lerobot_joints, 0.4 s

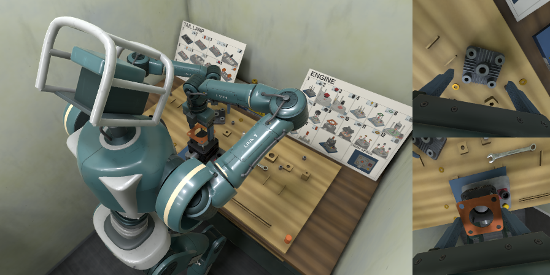R joints 112 14 -98 117 -72 79 99, 307 8 220, 0 0 -100, 0 -100 0, 81. L joints 86 27 -101 78 -91 77 90, 532 133 72, 0 0 -100, 61 -79 0, 110. Torso joints 357. Base. Camera -129 -464 947, 45 46 -77, 66 -75 -7
{"right_j1.pos": 111.6, "right_j2.pos": 14.5, "right_j3.pos": -98.0, "right_j4.pos": 116.9, "right_j5.pos": -72.3, "right_j6.pos": 78.5, "right_j7.pos": 99.2, "right_grip.pos": 74, "left_j1.pos": 86.3, "left_j2.pos": 26.6, "left_j3.pos": -101.1, "left_j4.pos": 78.0, "left_j5.pos": -90.6, "left_j6.pos": 76.6, "left_j7.pos": 89.7, "left_grip.pos": 100, "t1.pos": 356.5, "forward.pos": 0.0, "left.pos": 0.0, "turn_left.pos": 0.0}

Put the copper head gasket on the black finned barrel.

{"right_j1.pos": 111.1, "right_j2.pos": 14.4, "right_j3.pos": -98.9, "right_j4.pos": 117.4, "right_j5.pos": -73.9, "right_j6.pos": 77.7, "right_j7.pos": 99.8, "right_grip.pos": 70, "left_j1.pos": 86.3, "left_j2.pos": 26.7, "left_j3.pos": -101.1, "left_j4.pos": 78.0, "left_j5.pos": -90.6, "left_j6.pos": 76.6, "left_j7.pos": 89.7, "left_grip.pos": 100, "t1.pos": 356.5, "forward.pos": -0.1, "left.pos": 0.0, "turn_left.pos": 0.0}
